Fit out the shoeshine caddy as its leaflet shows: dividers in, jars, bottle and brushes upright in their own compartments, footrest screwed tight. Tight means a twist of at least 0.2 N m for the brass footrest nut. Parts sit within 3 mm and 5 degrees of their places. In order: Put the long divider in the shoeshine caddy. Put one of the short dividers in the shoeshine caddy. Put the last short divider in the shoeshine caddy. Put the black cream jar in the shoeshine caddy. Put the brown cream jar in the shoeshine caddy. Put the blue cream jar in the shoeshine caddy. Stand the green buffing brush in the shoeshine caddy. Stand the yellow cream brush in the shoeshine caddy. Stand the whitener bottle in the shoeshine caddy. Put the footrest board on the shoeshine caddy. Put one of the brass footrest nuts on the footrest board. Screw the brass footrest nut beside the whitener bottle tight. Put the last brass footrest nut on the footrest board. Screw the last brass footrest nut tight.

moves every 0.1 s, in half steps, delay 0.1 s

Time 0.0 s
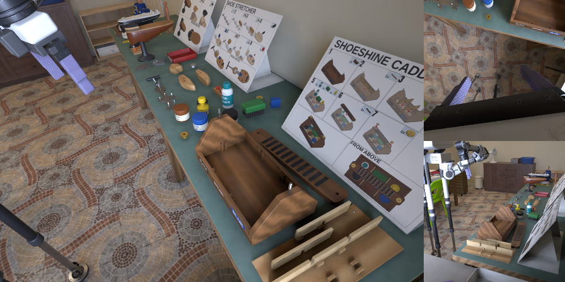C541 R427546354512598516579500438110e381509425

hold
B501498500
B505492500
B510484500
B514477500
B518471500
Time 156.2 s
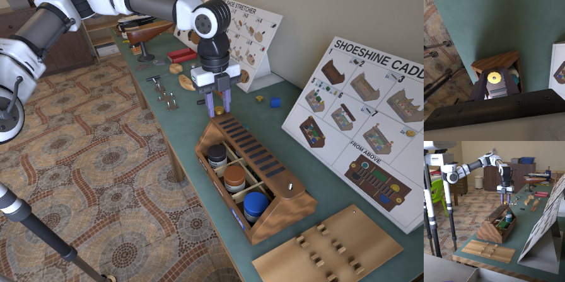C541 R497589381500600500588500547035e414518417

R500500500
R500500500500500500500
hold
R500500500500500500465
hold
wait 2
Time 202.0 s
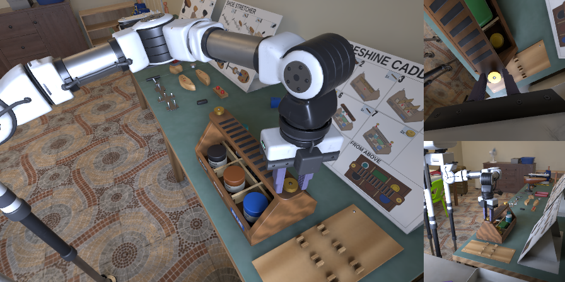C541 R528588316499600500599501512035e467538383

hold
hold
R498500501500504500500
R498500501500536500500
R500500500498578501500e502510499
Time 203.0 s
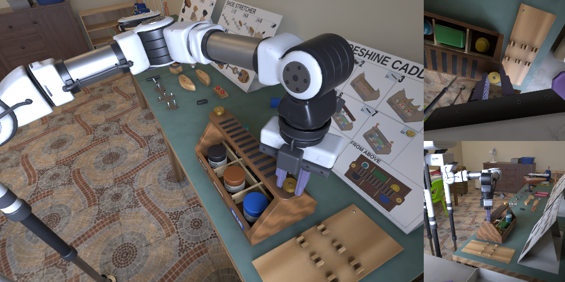C541 R528588316500600500574500433024e467540383

R498500501500608503500e503510497
R498500501500608503500
R498500501500608503500
R498500501500608503500
R498500501500608503500
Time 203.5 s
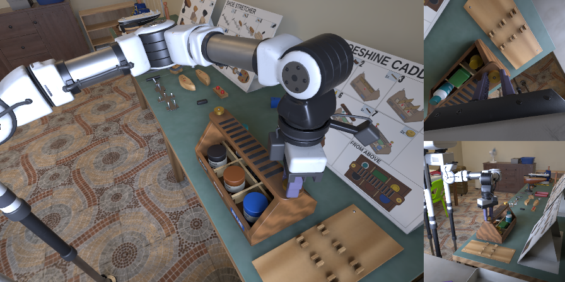C541 R528588316500600500485500401024e467541383

R498500501500608503500
R498500501500606503500e500508500
R498500501500606503500
R498500501500608503500
R498500501500608503500
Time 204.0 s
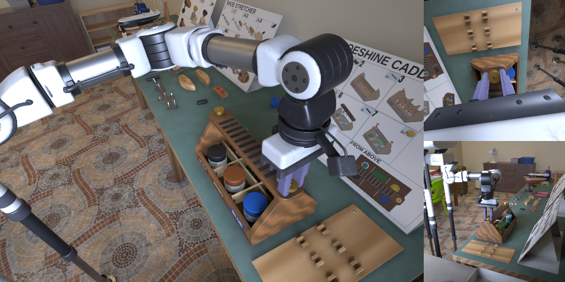C541 R528588316500600500410500457024e468542383

R498500501500608503500
R498500501500608503500
R498500501500608503500e502506499
R498500501501608504500
R498500501501608504500
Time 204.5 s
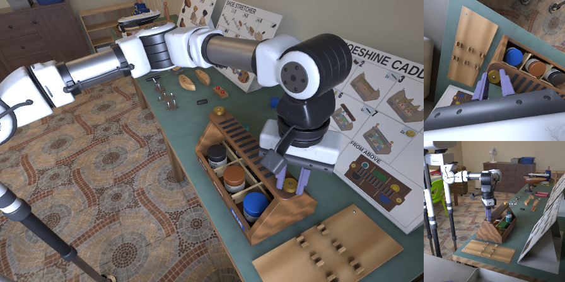C541 R528588316501600500415501552024e467543383

R498500501500608503500
R498502501500608503500e503504495
R498502501501606502500
R498502501501606502500
R498502501501608502500
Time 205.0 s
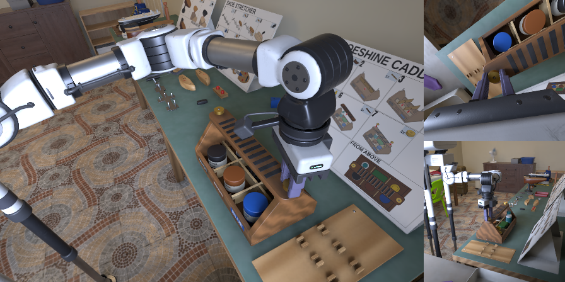C541 R528588316500600500496500600024e468544383

R498502501500606503500
R498502501501572502500
R498502501501530502500
hold
hold
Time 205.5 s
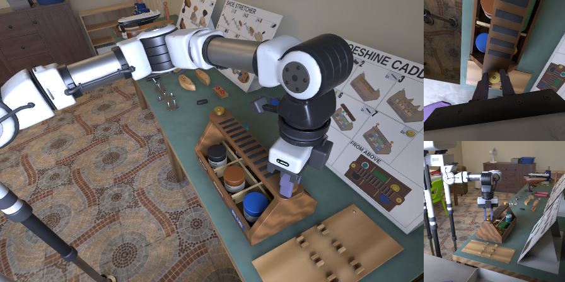C541 R528588316500600500562500578024e468543383

R500502500501500502511
hold
hold
hold
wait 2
R500498500500496500500
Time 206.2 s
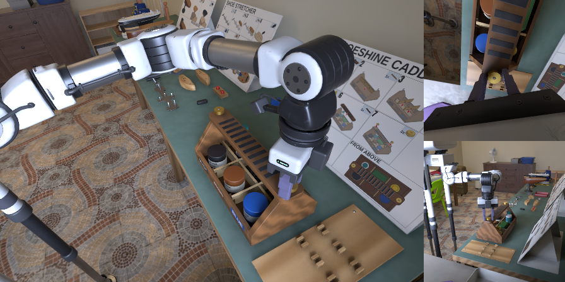C541 R528589316499600500563500578035e468544383

R500498500500464500500
R500500500500424500500
R500500500502400499500
R500500500502394499500
R500500500502392499500
